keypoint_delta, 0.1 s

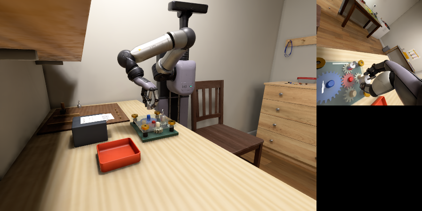R -35 144 567, -1 100 1, 88 1 -48, 17, tips 13 25 104, 20 54 105, 5 55 105, -9 36 47. Base. Camera 1043, 0 25 97, 100 0 0

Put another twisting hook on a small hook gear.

R529525471513499492489499508t502515495i498491497m500492497r500500501 B500500500
